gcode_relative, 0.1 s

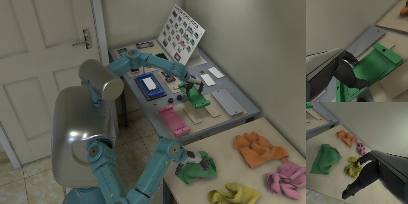R 474 -370 193, 0 0 -100, 100 0 0, 96, tips 15 -12 123, 21 106 124, 4 106 125. L 691 210 84, 1 0 -100, -98 -21 -1, 60, tips 15 -9 124, 21 -83 126, 4 -86 125. Base. Camera 163 -1114 1318, 15 72 -68, 97 -23 -2

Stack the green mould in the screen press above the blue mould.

T2 G91 G1 X-10.2 Y10.2 Z4.2 A0.0 B0.0 C0.0 S45.4
